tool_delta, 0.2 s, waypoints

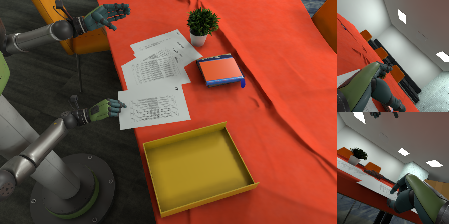R -203 815 597, 76 58 29, 59 -80 8, 6, tips 15 31 124, 16 61 125, 6 44 74, -10 40 66, -21 39 59. L -183 506 794, 95 -2 -32, -31 13 -94, 96, tips 15 12 123, 21 -106 124, 4 -106 125, -13 -107 122, -28 -104 102. Camera 1583, 0 82 58, 100 0 0

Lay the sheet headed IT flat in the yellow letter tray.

R500500500500500500499t500503499i500497499m500500500r500500499l500500500
